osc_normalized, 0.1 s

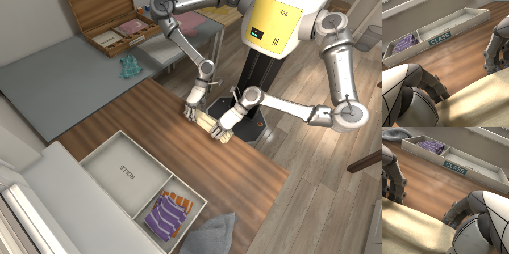R 582 -42 19, 1 25 -97, 100 -3 1, 48, tips 14 21 134, 25 84 136, 7 85 135, -11 79 132. L 584 75 19, 0 -24 -97, -100 3 -1, 50, tips 13 -17 134, 25 -82 135, 7 -82 135, -11 -81 132. Base. Camera 1082 261 774, -46 -31 -83, -63 77 6

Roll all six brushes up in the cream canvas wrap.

[-0.014, 0.003, 0.000, -0.011, 0.007, 0.008, 0.11, 0.000, 0.000, 0.000, 0.000, 0.000, 0.000, 0.000, 0.000, 0.000, 0.000, 0.000, 0.000, -0.016, -0.002, 0.000, 0.000, 0.000, 0.000, 0.34, 0.000, 0.000, 0.000, 0.000, 0.000, 0.000, 0.000, 0.000, 0.000, 0.000, 0.000, 0.000, 0.000, 0.000, 0.000]
